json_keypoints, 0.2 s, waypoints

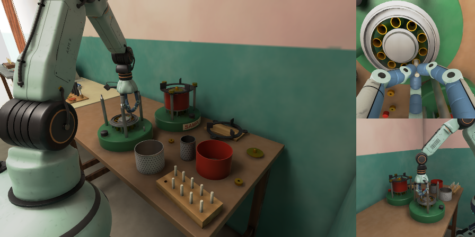R 418 144 141, 0 0 -100, 100 5 0, 3, tips 0 -7 146, 9 5 146, -9 5 146. Base. Camera -246 -485 506, 79 44 -43, 48 -88 -2
{"arm": {"points": [418.2, 144.5, 261.0, 407.1, 143.7, 141.0, 429.9, 144.9, 141.0], "thumb": [0.0, -7.2, 146.0], "index": [9.0, 5.4, 145.8], "middle": [-9.1, 5.5, 146.0]}, "base": [0.0, 0.0, 0.000]}

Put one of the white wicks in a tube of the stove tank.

{"arm": {"points": [418.0, 144.1, 242.8, 407.2, 143.4, 122.9, 428.3, 144.4, 122.8], "thumb": [0.0, 6.4, 138.0], "index": [-9.8, -3.9, 133.9], "middle": [9.2, -4.8, 133.9]}, "base": [0.3, -0.2, 0.000]}
